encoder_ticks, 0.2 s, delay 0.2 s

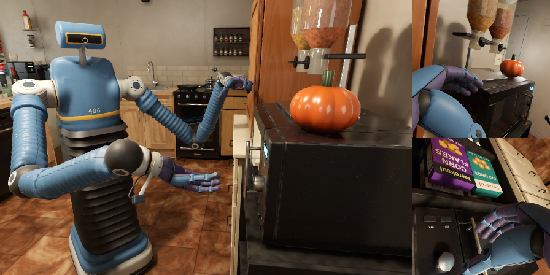R joints 66 10 -34 66 -98 66 7, 1010 63 988, 71 70 0, -50 50 -70, 76, tips 15 -4 142, 23 86 142, 6 86 142, -10 87 138. L joints 26 39 30 122 71 -72 46, 630 490 1142, 51 -75 -42, -85 -37 -37, 116, tips 15 27 139, 23 -111 142, 6 -111 142, -11 -111 137. Torso joints 291. Camera 1435 -301 1290, -74 59 -31, 62 78 0
2794,2166,1664,2802,932,2799,2132,76,15,-4,142,23,86,142,6,86,142,-10,87,138,2345,2486,2394,3434,2854,1223,2567,116,15,27,139,23,-111,142,6,-111,142,-11,-111,137,291

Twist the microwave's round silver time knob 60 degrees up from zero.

2781,2182,1667,2833,937,2804,2140,74,15,-3,142,23,86,143,6,86,142,-10,88,138,2345,2486,2393,3432,2854,1224,2566,116,15,27,139,23,-111,142,6,-111,142,-11,-111,137,292
